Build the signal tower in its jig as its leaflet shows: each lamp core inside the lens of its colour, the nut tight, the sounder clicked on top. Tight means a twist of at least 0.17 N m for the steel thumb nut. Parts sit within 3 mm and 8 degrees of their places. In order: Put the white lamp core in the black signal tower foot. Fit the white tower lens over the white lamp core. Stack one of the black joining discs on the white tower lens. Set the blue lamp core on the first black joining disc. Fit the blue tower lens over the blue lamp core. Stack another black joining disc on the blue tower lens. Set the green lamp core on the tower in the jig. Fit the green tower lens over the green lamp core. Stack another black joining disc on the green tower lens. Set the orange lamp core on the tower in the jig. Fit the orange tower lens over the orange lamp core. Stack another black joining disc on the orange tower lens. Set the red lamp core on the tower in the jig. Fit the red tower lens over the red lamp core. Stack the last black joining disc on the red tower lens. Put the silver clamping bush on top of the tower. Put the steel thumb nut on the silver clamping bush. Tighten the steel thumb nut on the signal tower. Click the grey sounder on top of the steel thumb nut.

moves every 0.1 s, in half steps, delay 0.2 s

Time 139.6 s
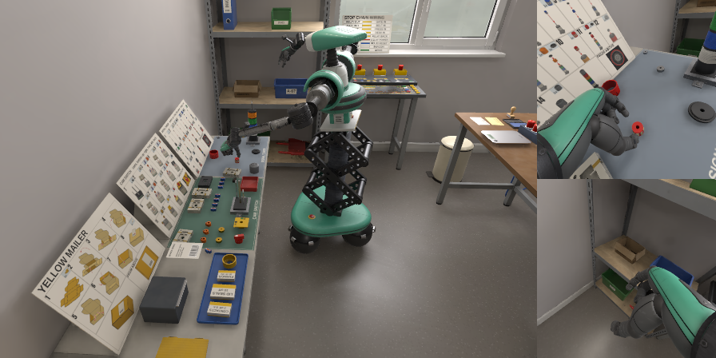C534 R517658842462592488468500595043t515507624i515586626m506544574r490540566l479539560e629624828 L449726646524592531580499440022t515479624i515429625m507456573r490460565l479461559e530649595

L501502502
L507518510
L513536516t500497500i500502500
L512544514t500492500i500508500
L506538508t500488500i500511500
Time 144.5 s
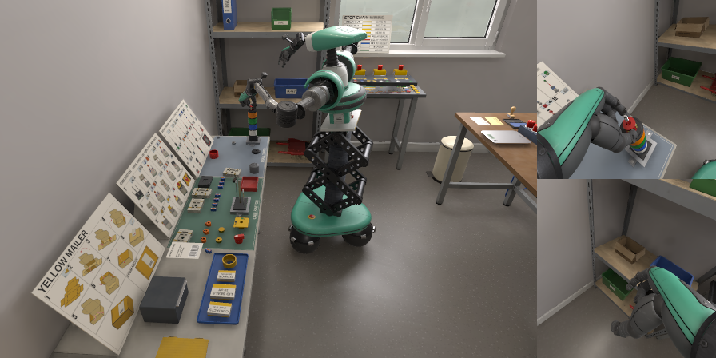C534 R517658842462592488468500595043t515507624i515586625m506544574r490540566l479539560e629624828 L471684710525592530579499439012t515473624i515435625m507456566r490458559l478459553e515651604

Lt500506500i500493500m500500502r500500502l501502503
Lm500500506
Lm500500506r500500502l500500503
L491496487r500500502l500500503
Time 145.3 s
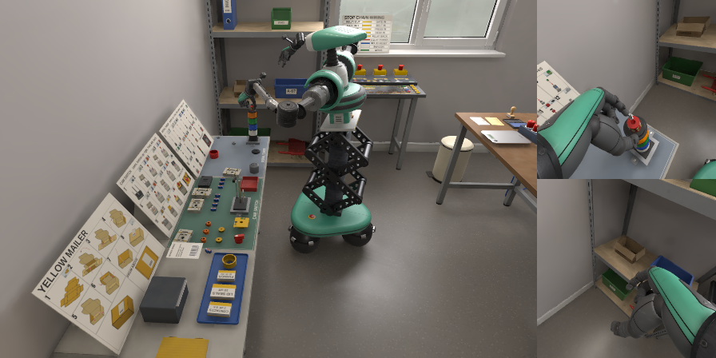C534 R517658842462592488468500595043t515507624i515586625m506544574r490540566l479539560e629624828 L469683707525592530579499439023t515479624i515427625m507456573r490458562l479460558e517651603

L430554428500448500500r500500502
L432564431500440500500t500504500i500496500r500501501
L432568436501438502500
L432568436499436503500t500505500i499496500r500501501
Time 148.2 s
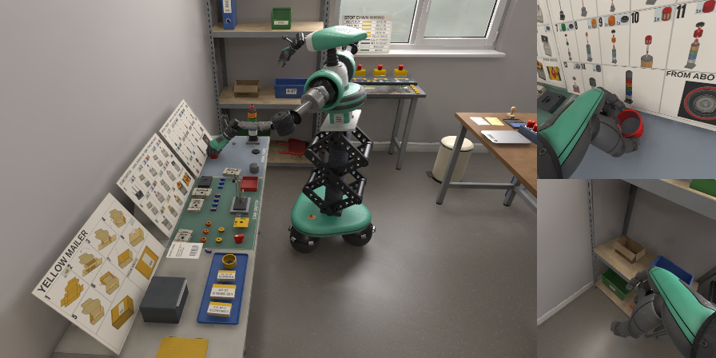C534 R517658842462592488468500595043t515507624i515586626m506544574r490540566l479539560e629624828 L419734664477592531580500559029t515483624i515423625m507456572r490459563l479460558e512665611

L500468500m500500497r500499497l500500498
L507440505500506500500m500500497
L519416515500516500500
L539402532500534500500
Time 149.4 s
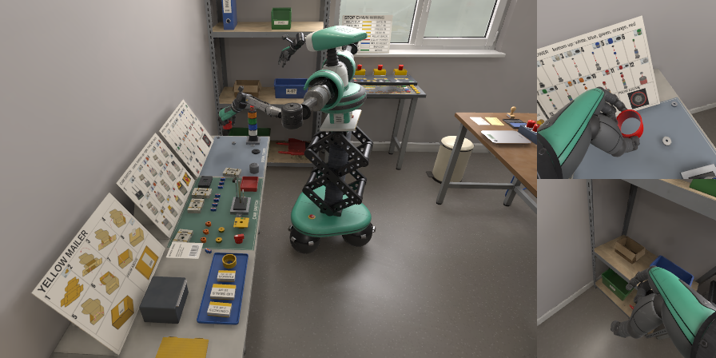C534 R517658842462592488468500595043t515507624i515586626m506544574r490540566l479539560e629624828 L440694683501592538600500499028t515483624i515423626m507456566r490459559l478460554e522651600

L570406568501564497500
L576418571502556499500
L580434574502546499500
L576460567500528500500
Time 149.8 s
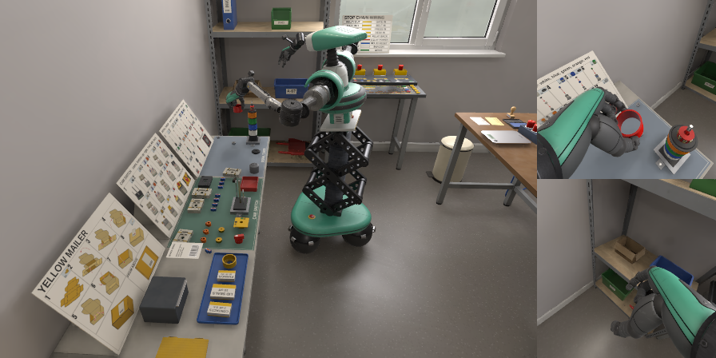C534 R517658842463592488468500595043t515507624i515586626m506544574r490540566l479539560e629624828 L454675695517592535590499457028t515483624i515423626m507456566r490459559l478460554e519648601

L564484555
L539498532
L515500512
hold
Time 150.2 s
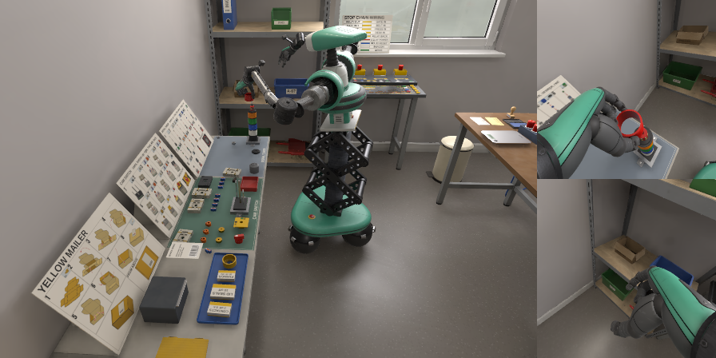C534 R517658842462592488468500595043t515507624i515586626m506544574r490540566l479539560e629624828 L469666708524592531579500439028t515483624i515423626m507456566r490459559l478460554e514648606

hold
hold
L500520500501500497500
L500540500
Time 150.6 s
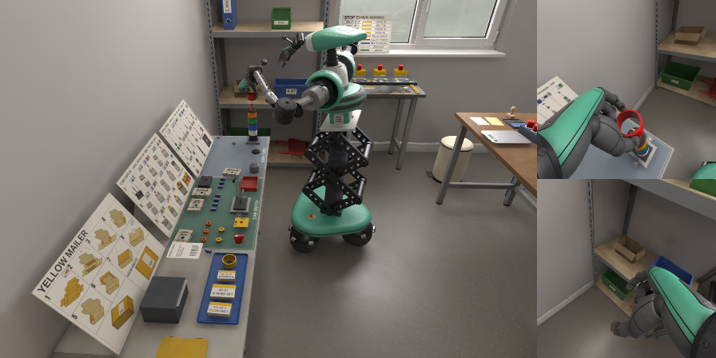C534 R517658842462592488468500595043t515507624i515586625m506544574r490540566l479539560e629624828 L471666710524592531579500439028t515483624i515423626m507456566r490459559l478460554e513648606

L499560498
L499566498
L502558499
L502542499t499496499i500504499l500500499
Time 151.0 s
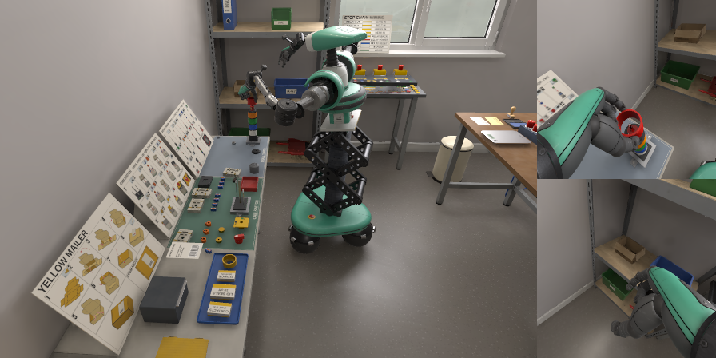C534 R517658842462592488468500595043t515507624i515586625m506544574r490540566l479539560e629624828 L471675710525592531579499439028t515483624i515423626m507456566r490459559l478460554e515650605

L500524500t500499500i500501500l500500499
L500514500t500501500i500499500l500500501
Li500499500l500500501
Lt500502500i500498500
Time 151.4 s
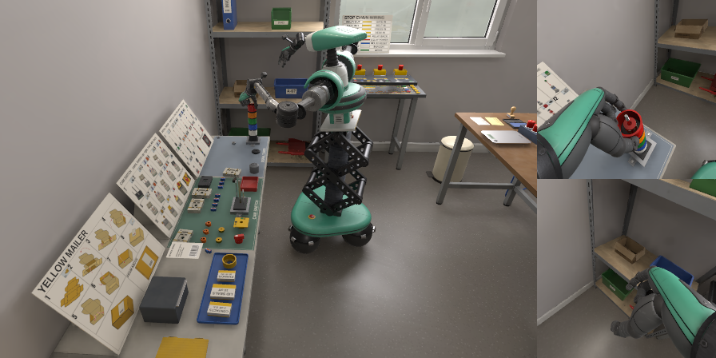C534 R517658842462592488468500595043t515507624i515586626m506544574r490540566l479539560e629624828 L471683709525592531579499439029t515483624i515423625m507456566r490459559l478460554e516651604

Lt500503500i500497500
Lt500506500i500494500m500500501r500500501l501500501
Lt500507500i500494500m500500504r500501503l501500502
L500500500m500500506r500501505
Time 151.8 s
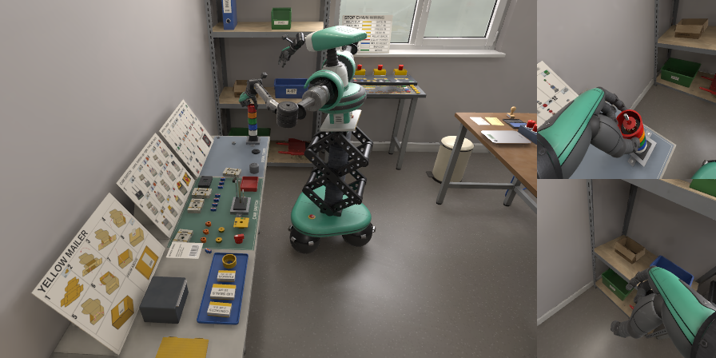C534 R517658842462592488468500595043t515507624i515586626m506544574r490540566l479539560e629624828 L471683709525592531579499439033t515486624i515419625m507456566r490459559l478460554e516651604

Lm500500506r500501505l500500502
L492496488r500501503l500500502
L475490468r500500502
L468496446
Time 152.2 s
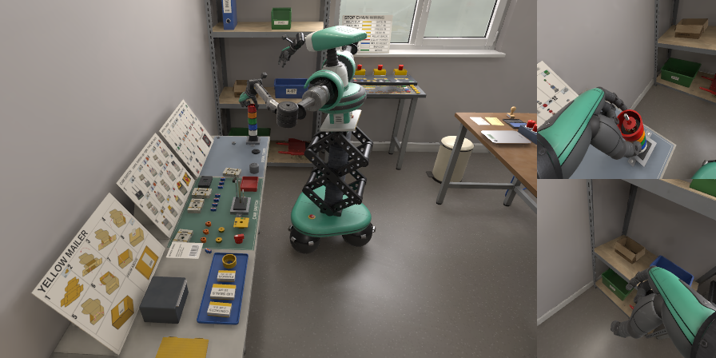C534 R517658842462592488468500595043t515507624i515586626m506544574r490540566l479539560e629624828 L471683709525592531579499439042t515492624i515414625m507456573r490460564l478460557e516651604

L474518435l500500501
L493548432
L511580429m500500501
L524600427l501501501
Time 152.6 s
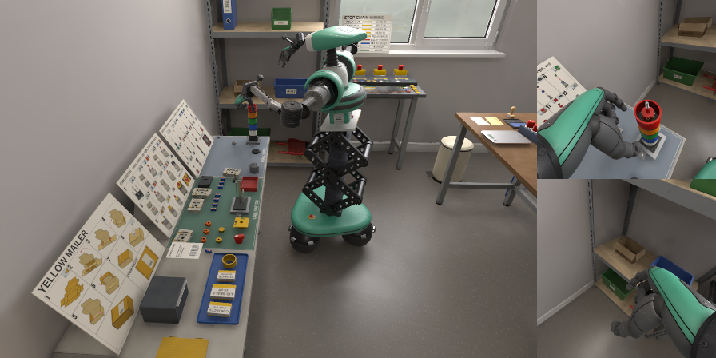C534 R517658842462592488468500595043t515507624i515586625m506544574r490540566l479539560e629624828 L465685699525592531579499439042t515492624i515414625m507456574r490460566l478460558e521650600

L528610427
L527610428
L527608428
L522600437
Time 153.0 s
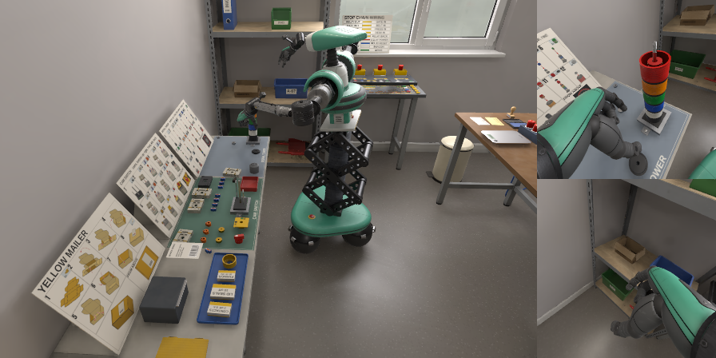C534 R517658842462592488468500595043t515507624i515586625m506544574r490540566l479539560e629624828 L470705684525592531579499439042t515492624i515414625m507456574r490460566l479461559e532645593

L516586456
L511560477
L504528491498500501500
L501506497
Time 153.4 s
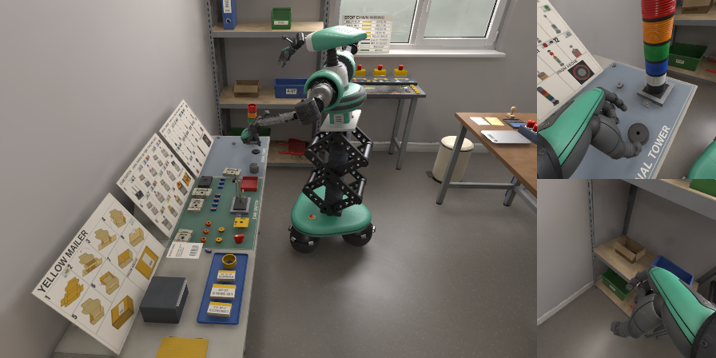C534 R517658842462592488468500595043t515507624i515586626m506544574r490540566l479539560e629624828 L474724673525592531580499439042t515492624i515414625m507456574r490460566l479461559e537643592

hold
hold
L506522508
L511542517
L511554517
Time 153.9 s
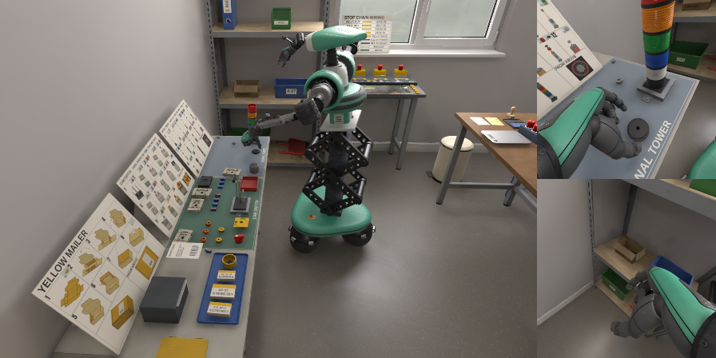C534 R517658842462592488468500595043t515507624i515586625m506544574r490540566l479539560e629624828 L474726672524592531580499439042t515492624i515414625m507456574r490460566l479461559e537644592

L504544507
L503528501
hold
hold
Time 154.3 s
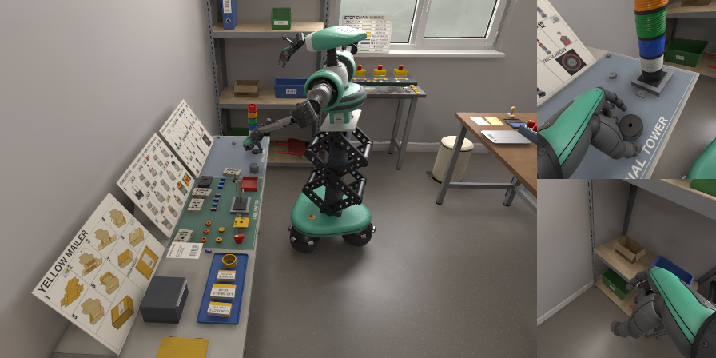C534 R517658842463592488468500595043t515507624i515586626m506544574r490540566l479539560e629624828 L476735675524592530579499439042t515492624i515414625m507456574r490460566l479461559e533648593

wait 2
Lt500495500i500505500
Lt500489500i500511500
Lt500494500i500508500
L500502500i500503500m500500498r500500499l500500499
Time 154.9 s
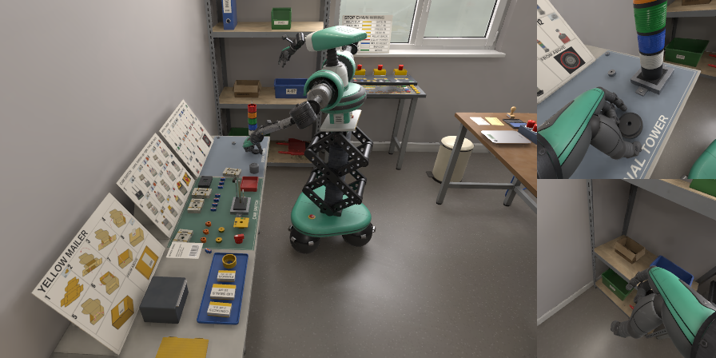C534 R517658842462592488468500595043t515507624i515586625m506544574r490540566l479539560e629624828 L476736675524592530580499439042t515492624i515414625m507456574r490460566l479461559e533648593

Lt500497500i500503500m500500497r500500497l500500498
Lm500500497l500500497
Lt500496500m500500497r500500497
Lt500496499i500504499r500499498l500499498
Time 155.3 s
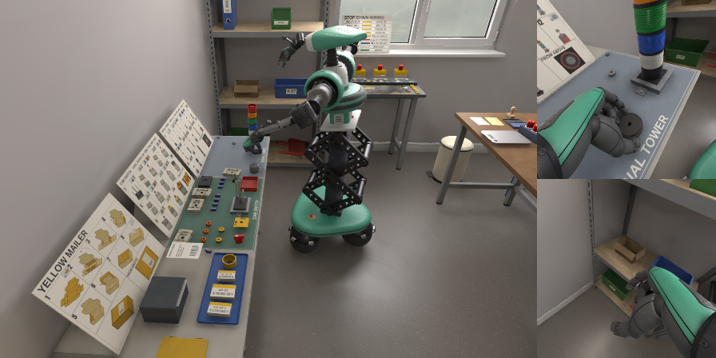C534 R517658842462592488468500595043t515507624i515586625m506544574r490540566l479539560e629624828 L476736675524592530580499439032t515485624i515422625m507456573r490460565l479461558e533648593

hold
hold
hold
L502500499
L500488500
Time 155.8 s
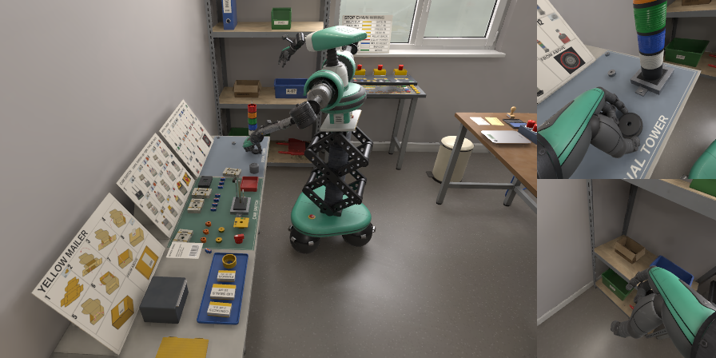C534 R517658842462592488468500595043t515507624i515586625m506544574r490540566l479539560e629624828 L476736675524592530580499439030t516484624i515422625m507456570r490459562l478460556e533648593

L500472500
L497444504
L500418509
L496394522e523480488
L495382534
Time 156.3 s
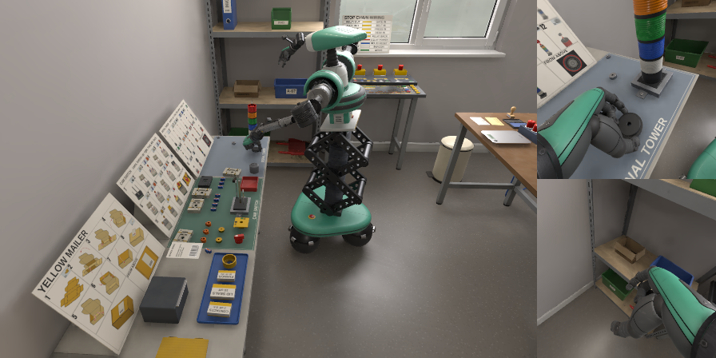C534 R517658842463592488468500595043t515507624i515586625m506544574r490540566l479539560e629624828 L476731675524592530580499439030t515484624i515422625m507456570r490459562l478460556e535646592

L492374542
L494376546
L492376547
L494376546
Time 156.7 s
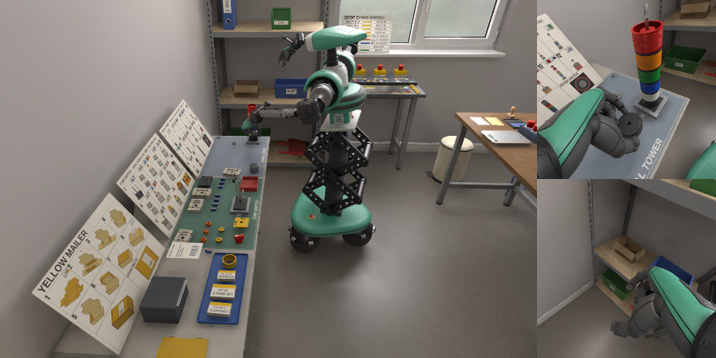C534 R517658842462592488468500595043t515507624i515586625m506544574r490540566l479539560e629624828 L475708681524592531580499440030t515484624i515422625m507456570r490459562l478460556e538642591

L494376546
L493382548
L489406559
L489436571
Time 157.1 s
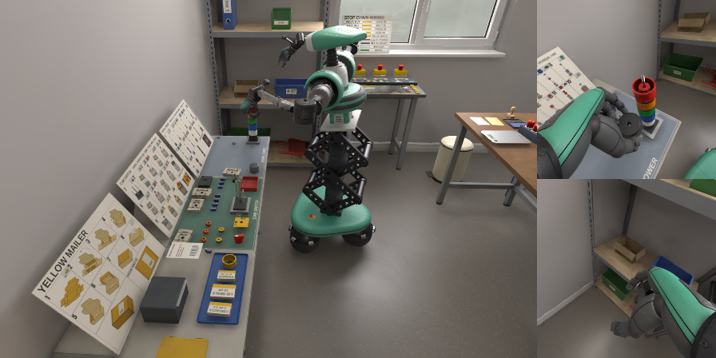C534 R517658842462592488468500595043t515507624i515586625m506544574r490540566l479539560e629624828 L473683690524592531580499439030t515484624i515422625m507456570r490459562l478460556e533644593

L490468577e425518551
L490488572
L494498546
hold
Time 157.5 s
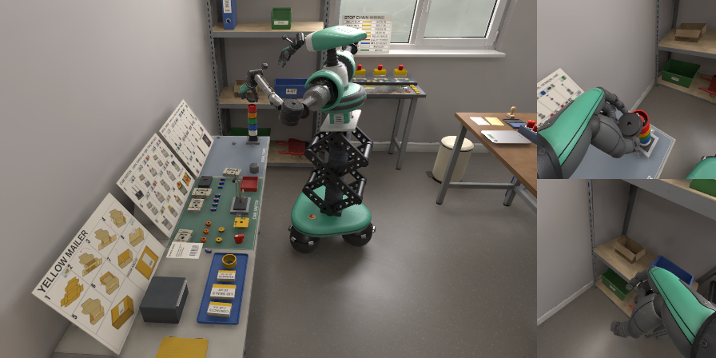C534 R517658842463592488469500595043t515507624i515586626m506544574r490540566l479539560e629624828 L471669704525592531579499439030t515484624i515422625m507456570r490459562l478460556e518648602

hold
hold
L500500500
L498502501
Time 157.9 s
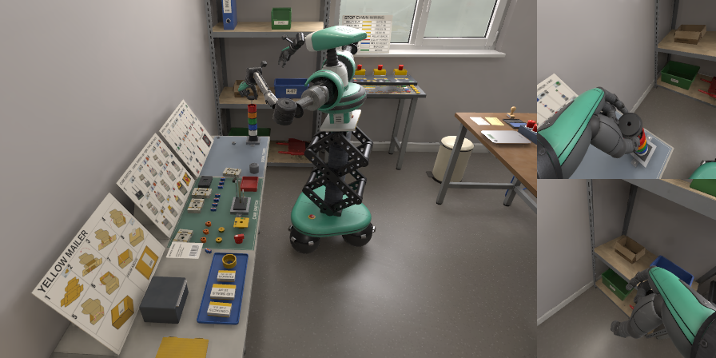C534 R517658842463592488468500595043t515507624i515586626m506544574r490540566l479539560e629624828 L471669710525592531579499439030t515484624i515422625m507456570r490459562l478460556e514649606

L501510502
L500518500
L502524499
L500526500
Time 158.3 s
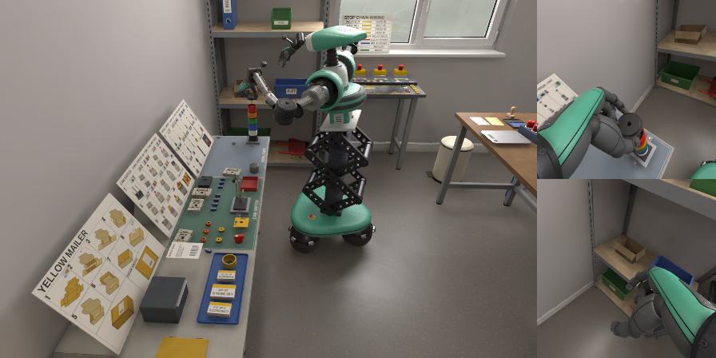C534 R517658842462592488468500595043t515507624i515586625m506544574r490540566l479539560e629624828 L471670710525592531579499439030t515484624i515422625m507456570r490459562l478460556e514649606

L501532502
L500536500m500500499
L500528500t500499500i500501500
L502516499t500501500i500499500m500500501
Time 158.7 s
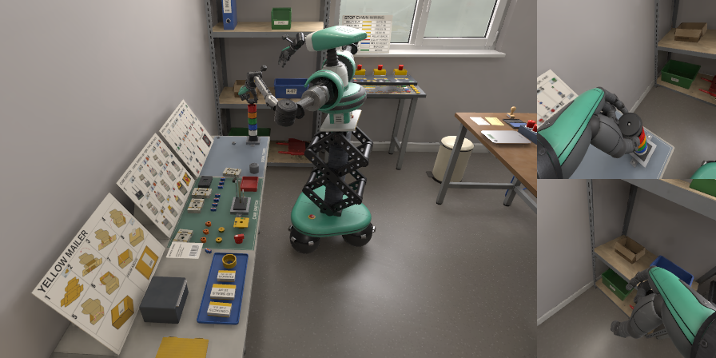C534 R517658842462592488468500595043t515507624i515586626m506544574r490540566l479539560e629624828 L471674710525592531579499439030t515484624i515422625m507456570r490459562l478460556e515650605

Lt500502500i500498500m500500501
Lt500502500i500498500
Lt500503500i500497500
Lt500506500i500494500m500500501r500500502l500500501
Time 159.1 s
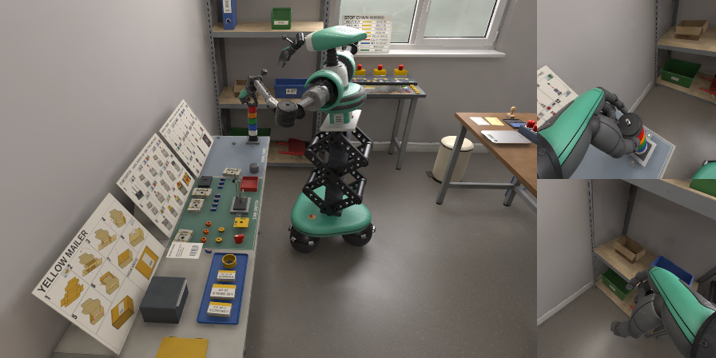C534 R517658842462592488468500595043t515507624i515586625m506544574r490540566l479539560e629624828 L471679710525592531579499439031t515485624i515421625m507456570r490459562l478460556e515651604

Lt500506500m500500503l500500502
Lr500501503
Lm500500503r500500502l500500502
Lr500500502
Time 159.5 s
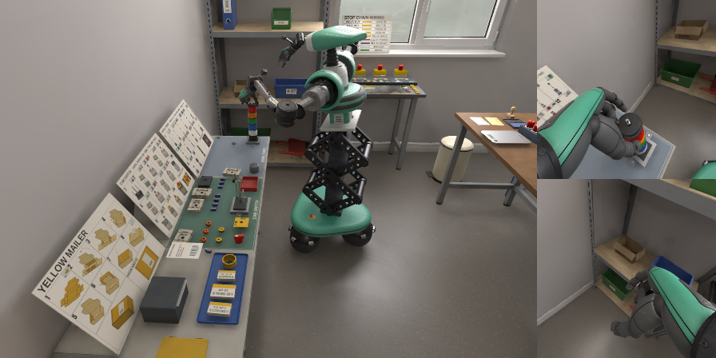C534 R517658842462592488468500595043t515507624i515586625m506544574r490540566l479539560e629624828 L471679710525592531579499439040t515491624i515415625m507456572r490459563l478460557e515651604

L493496490
L480490474l501501501
L469486460
L466484455
L473488464
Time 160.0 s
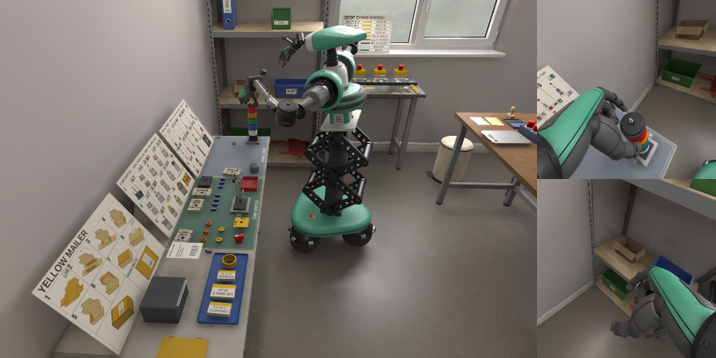C534 R517658842462592488468500595043t515507624i515586625m506544574r490540566l479539560e629624828 L469678708525592531579499439042t515492624i515415625m507456574r490459566l478460559e516651604

L486494480
hold
hold
hold
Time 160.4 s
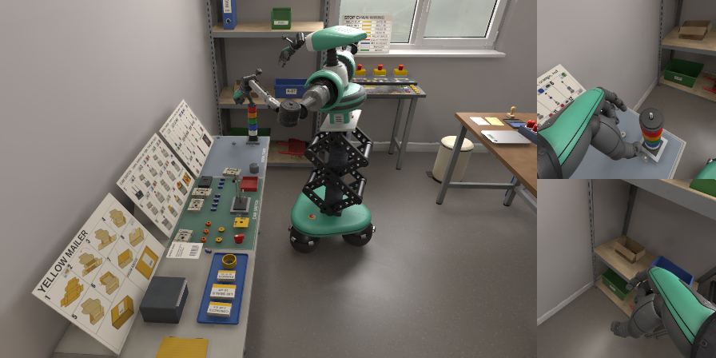C534 R517658842462592488468500595043t515507624i515586625m506544574r490540566l479539560e629624828 L464676701525592531579499439042t515492624i515415625m507456574r490459566l479461559e518649602

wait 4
Lt500501501i500498501
Lt500505501i500493501
Lt500512501i500487501
Lt500516499i501484498
Lt500514498i501488498
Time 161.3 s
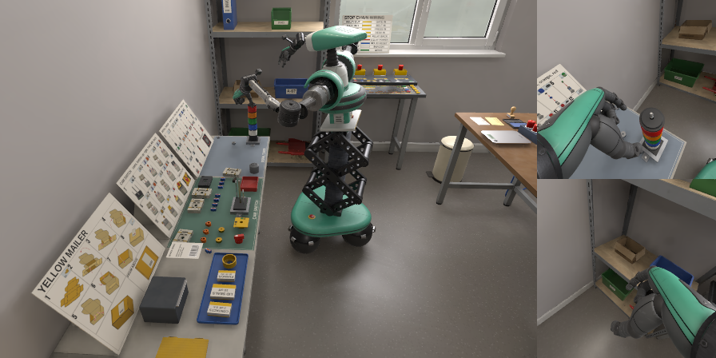C534 R517658842462592488468500595043t515507624i515586626m506544574r490540566l479539560e629624828 L464676701525592531579499439048t515495625i515410626m507456574r490459566l479461559e518649602

hold
Lt500504499i500495498
hold
hold
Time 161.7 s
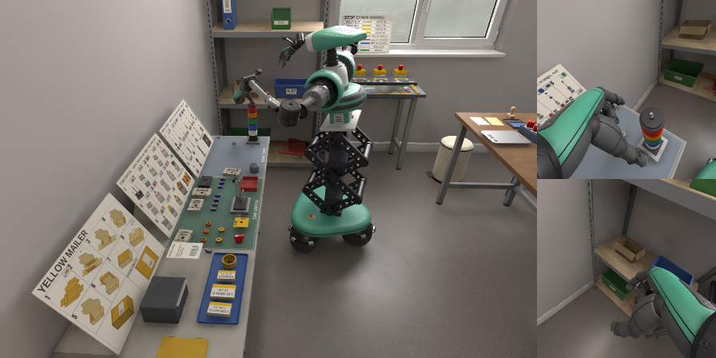C534 R517658842462592488468500595043t515507624i515586625m506544574r490540566l479539560e629624828 L464676701525592531579499439070t515511623i515397625m507456574r490459566l479461559e518649602

hold
L488514506497502504500t500498501i500498500
L473528514494504505500i500501500
L464536518494506505500t500495501i500501500
L462536517494506505500t500495501i500506501m500500499
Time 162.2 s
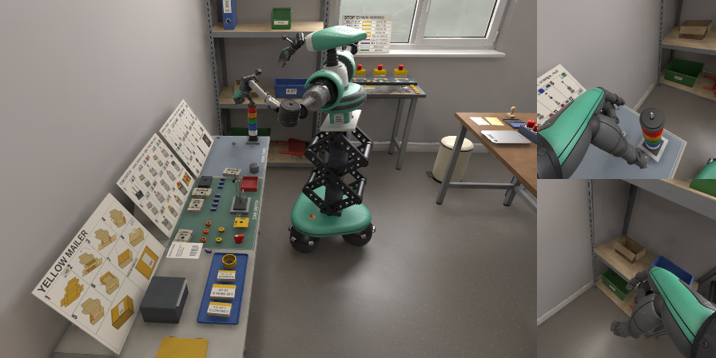C534 R517658842462592488468500595043t515507624i515586625m506544574r490540566l479539560e629624828 L463677701524592530579500439070t515512623i515398625m507456574r490459566l479461559e518650602

L463536516494506505500i500502500m499500500
L465536515494506505500t500496501i500504501
L463536516494506505500t500496501i500504501m500500498r500500498l500500498
L463536516495506507500t500496500i500505500m500500501r500500501l500500501e476510528
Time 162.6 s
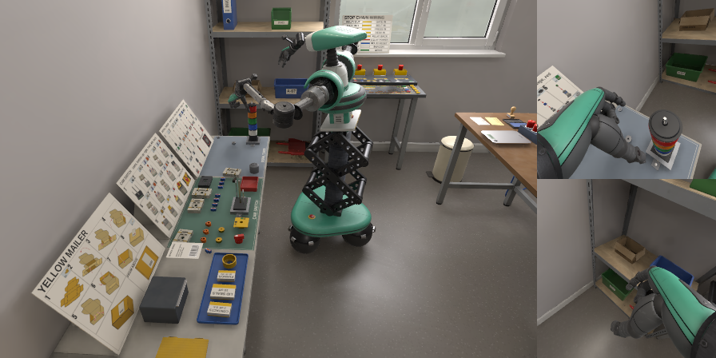C534 R517658842463592488468500595043t515507624i515586626m506544574r490540566l479539560e629624828 L456685704522594525576499435062t515506624i515402626m506456574r490459566l479461559e512654608

L463536516495506507500i500503499m500500501r500500501l500500501e478508527
L463534516493506508500t500498499
L464534518495506507500t500497500i500502500
L466536517495506507500t500496500i500505496
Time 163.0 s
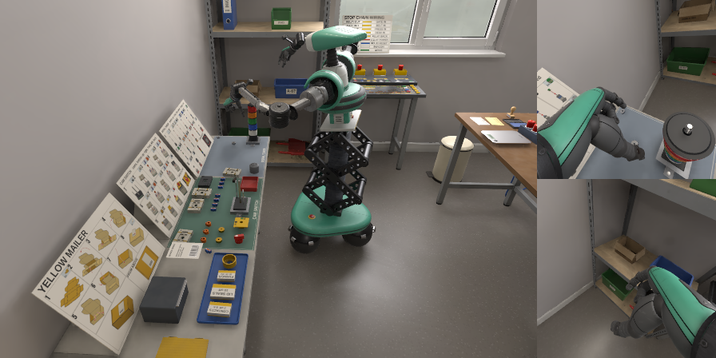C534 R517658842463592488468500595043t515507624i515586625m506544574r490540566l479539560e629624828 L448692707520596520573499432055t515502625i516407626m506456574r490460566l479461559e507656614

L465538515495506507500t500496499
L463536516495506507500t500496498i500505492
L463534516495506507500t499496495
L463534516495506507500t499495493i499504493
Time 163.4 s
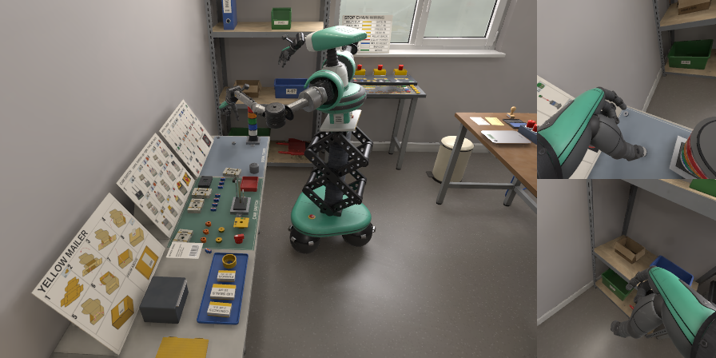C534 R517658842462592488468500595043t515507624i515586625m506544574r490540566l479539560e629624828 L441700711516598515570499428048t515498625i516413622m506456574r490459566l479461560e503659620

L465536515495506507500t500496493
L466536517495506507500t500495491i500504493
L465536515495506507500t500495491
L463536516495506507500t500497499i500502499m500500499r500500499l500500499
